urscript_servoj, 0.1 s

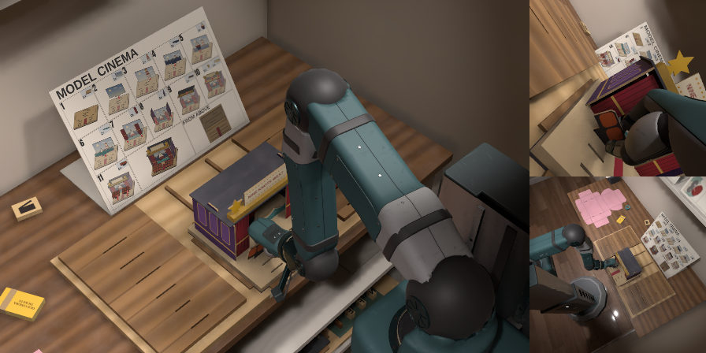R joints 101 68 122 -69 -18, -29 -475 47, -26 -34 -90, 8 -94 33, 0, tips 13 41 123, 16 54 125, 7 45 62. Torso joints 782. Base. Camera 669 324 1380, -45 -52 -73, -75 66 0
servoj([1.7624, 1.1899, 2.1271, -1.1971, -0.3222])
rq_move(255)
set_thumb([0.013, 0.041, 0.123])
set_index([0.016, 0.054, 0.125])
set_middle([0.007, 0.045, 0.062])
set_torso([0.782])
set_base([0.000, 0.000, 0.0000])

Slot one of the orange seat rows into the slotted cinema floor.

servoj([1.7578, 1.1972, 2.1204, -1.1956, -0.3199])
set_thumb([0.017, 0.047, 0.121])
set_index([0.017, 0.046, 0.123])
set_base([0.000, 0.000, 0.0001])
